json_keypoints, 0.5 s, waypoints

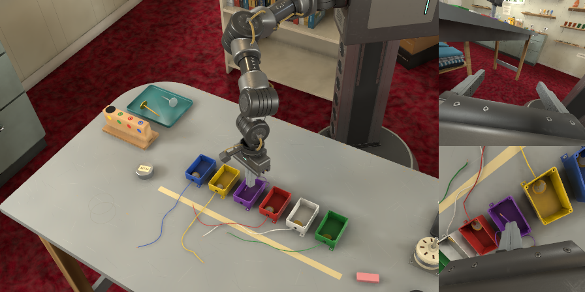R 592 -552 898, 11 -8 -99, -82 -57 -5, 0. L 474 137 744, -14 -98 -13, -99 14 -3, 110. Camera 1514 -609 2062, -68 -2 -73, 7 99 -8
{"right": {"points": [578.6, -542.9, 1017.1, 600.2, -546.4, 898.7, 583.8, -557.8, 897.7]}, "left": {"points": [490.2, 255.4, 759.4, 409.5, 146.6, 742.4, 538.2, 128.3, 746.1]}}

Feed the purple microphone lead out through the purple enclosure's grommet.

{"right": {"points": [582.0, -546.6, 1003.7, 599.2, -547.5, 884.5, 584.5, -561.1, 884.2]}, "left": {"points": [490.1, 255.3, 759.5, 409.4, 146.6, 742.5, 538.1, 128.3, 746.2]}}
